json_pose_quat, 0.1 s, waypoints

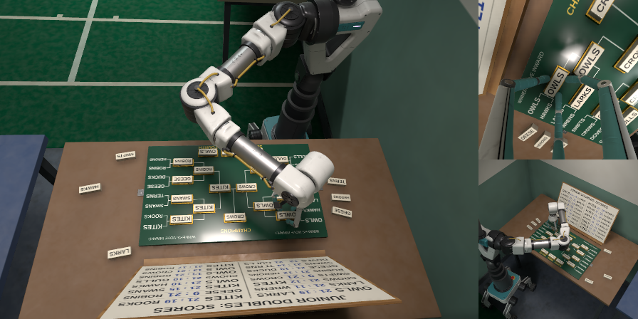R 559 -294 829, 1 -1 -100, -98 19 -1, 37, tips 0 -27 200, 20 12 199, -21 13 198. Base. Camera 825 -595 1743, -47 18 -87, 24 97 8
{"arm": {"position": [0.559, -0.294, 0.829], "rotation": [0.000, -0.637, 0.771, -0.005], "gripper": 0.037, "thumb": [0.000, -0.027, 0.200], "index": [0.020, 0.012, 0.199], "middle": [-0.021, 0.013, 0.198]}, "base": [0.000, 0.000, 0.000]}

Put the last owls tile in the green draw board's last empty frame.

{"arm": {"gripper": 0.054, "thumb": [0.000, -0.032, 0.199], "index": [0.030, 0.018, 0.200], "middle": [-0.031, 0.018, 0.199]}}
